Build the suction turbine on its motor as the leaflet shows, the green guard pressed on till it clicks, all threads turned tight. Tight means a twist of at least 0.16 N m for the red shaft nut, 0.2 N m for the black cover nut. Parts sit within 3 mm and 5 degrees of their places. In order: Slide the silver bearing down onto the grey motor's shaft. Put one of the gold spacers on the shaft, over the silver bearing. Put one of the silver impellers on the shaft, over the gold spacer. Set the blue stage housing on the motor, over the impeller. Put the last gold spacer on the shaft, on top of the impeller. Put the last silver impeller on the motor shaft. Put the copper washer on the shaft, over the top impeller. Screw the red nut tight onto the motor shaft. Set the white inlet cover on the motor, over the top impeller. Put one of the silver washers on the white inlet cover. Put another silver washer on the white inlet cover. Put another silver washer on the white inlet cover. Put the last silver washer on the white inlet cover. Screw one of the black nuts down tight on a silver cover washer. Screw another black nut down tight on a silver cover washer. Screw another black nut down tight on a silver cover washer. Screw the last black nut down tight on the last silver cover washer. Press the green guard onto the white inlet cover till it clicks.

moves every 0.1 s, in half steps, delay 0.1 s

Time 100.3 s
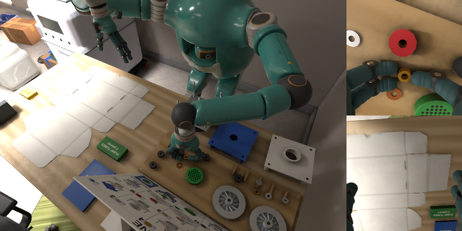C550 R438615421500600499583499444126t500425646i512574647m488574647e403591479 L503671334500600501595500469015t500516629i512484630m488484630e576607346

Lt500497500i500505500m500505500
Lt500497500i500505500m500505500
Lt500496500i500505500m500505500
Lt500501500i500499500m500505500
L500502500t500499499i500501499m500501499
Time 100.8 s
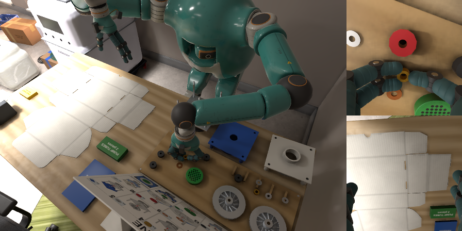C550 R438615421500600499583499444126t500425646i512574647m488574647e403591479 L503671334500600501595500469006t500514630i512490631m488491631e576607346

Lt500497498i500502498m500501498
Lt500498498i500502499m500500499
Lt500498499
L500496500
L500488500
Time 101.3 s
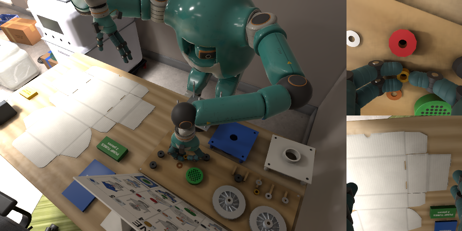C550 R438615421500600499583499444126t500425646i512574647m488574647e403591479 L503671334500600501595500469006t500514629i512490630m488491630e576607346

L500472502500502500500
L500456502500504500500m500502499
L503436508500506500500i500502499
L507418519500508500500e510458503
L513410535500512500500t500498499e515450504
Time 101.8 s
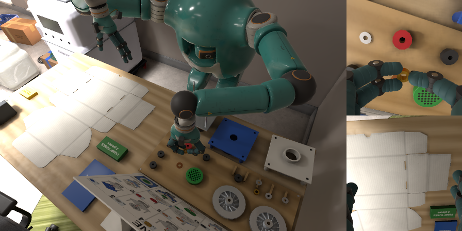C550 R438615421500600499583499444126t500425646i512574647m488574647e403591479 L504659335500600501594500465006t500514629i512490630m488491630e577603346

L517412548502512500500
L520418558502512498500
L521424564500514498500t500497499i500503499m500503499
L524438571500514500500
L528456583502514500500
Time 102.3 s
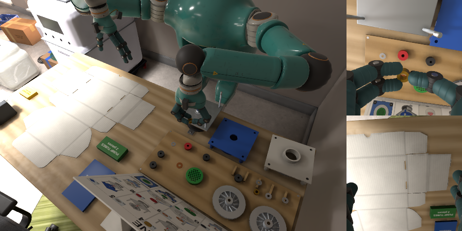C550 R438615421500600499583499444126t500425646i512574647m488574647e403591479 L509636350500600501589500454006t500513629i512490630m488491631e581591348

L531474589502512500500
L531490589502510500500e515482506
L527500577502508500500
L518504556
L510504531502502498500
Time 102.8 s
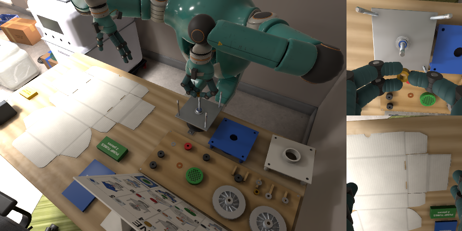C550 R438615421500600499583499444126t500425646i512574647m488574647e403591479 L517631372500600501584500445006t500513629i512490631m488491631e586586349

L504502512
hold
hold
L500512500
L500522500
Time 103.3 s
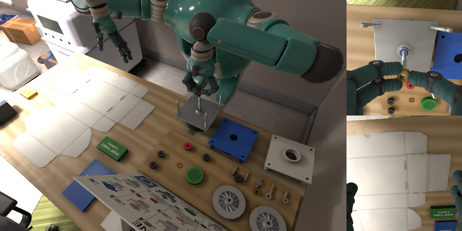C550 R438615421500600499583499444126t500425646i512574647m488574647e403591479 L518631375501600502583500445006t500513629i512490631m488491631e586586349

L500524500
L500520500
L500514500
L500510500
L500508500
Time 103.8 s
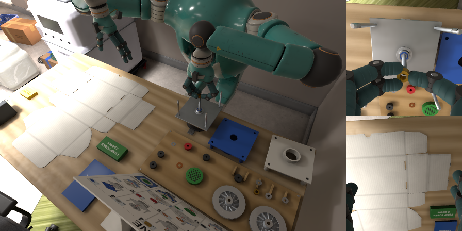C550 R438615421500600499583499444126t500425646i512574647m488574647e403591479 L518637375501600502584500445006t500513629i512490631m488491631e586589349

L500506500
L500504500
hold
hold
hold
L500516500
